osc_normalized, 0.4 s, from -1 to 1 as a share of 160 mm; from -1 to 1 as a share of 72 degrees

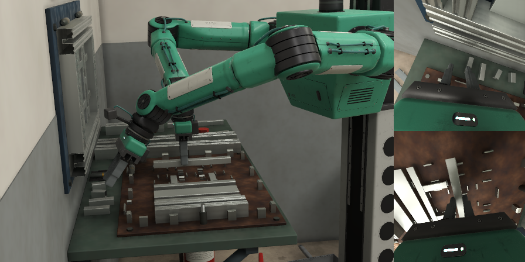R 525 -50 57, -1 -1 -100, -31 -95 1, 18. L 792 126 98, 58 -9 -81, -15 -99 0, 31. Base. Camera 1104 1434 563, -37 -89 -26, -92 40 -4

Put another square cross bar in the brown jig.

[0.029, 0.079, -0.049, 0.000, 0.000, 0.000, 0.83, 0.000, 0.000, 0.000, 0.000, 0.000, 0.000, 0.44, 0.000, 0.000, 0.000]
